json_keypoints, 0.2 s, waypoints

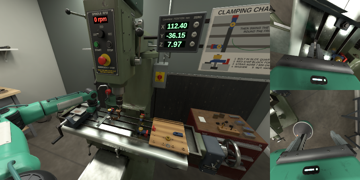R 393 -422 380, 0 0 -100, 0 -100 0, 110. L 493 630 45, 4 1 -100, 91 41 5, 8. Base. Head 32 24. Camera 133 50 552, 77 48 -41, 53 -85 0
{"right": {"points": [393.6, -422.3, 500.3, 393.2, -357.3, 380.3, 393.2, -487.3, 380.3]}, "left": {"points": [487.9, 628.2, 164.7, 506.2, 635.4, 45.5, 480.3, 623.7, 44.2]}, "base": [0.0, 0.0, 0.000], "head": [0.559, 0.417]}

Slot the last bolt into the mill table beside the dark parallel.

{"right": {"points": [392.7, -422.4, 500.5, 392.5, -357.4, 380.5, 392.5, -487.4, 380.5]}, "left": {"points": [493.6, 629.3, 161.3, 503.9, 634.2, 41.4, 485.4, 625.9, 41.2]}, "base": [-0.3, 1.0, 0.000]}
